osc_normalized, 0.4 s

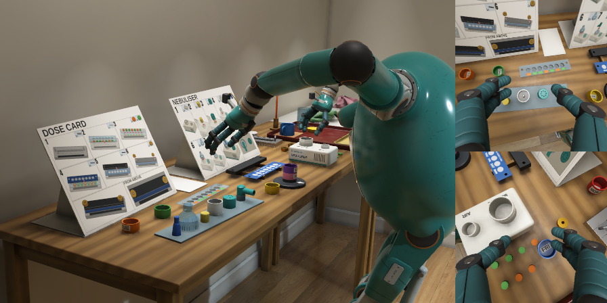R 392 -422 104, 30 42 -86, 82 -57 2, 65, tips 0 -42 146, 12 41 146, -12 40 146. L 451 342 203, 58 -21 -79, -34 -94 0, 65, tips 0 42 146, 12 -40 147, -12 -40 147. Base. Camera -159 1811 602, 36 -90 -25, -92 -38 3

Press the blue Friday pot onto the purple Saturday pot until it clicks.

[0.035, -0.288, -0.120, 0.030, -0.007, -0.068, -0.04, 0.000, 0.000, 0.000, 0.000, 0.000, 0.000, 0.000, 0.000, 0.000, 0.000, 0.000, 0.000, 0.000, 0.000, 0.000, -0.04, 0.000, 0.000, 0.000, 0.000, 0.000, 0.000, 0.000, 0.000, 0.000, 0.000, 0.000, 0.000]
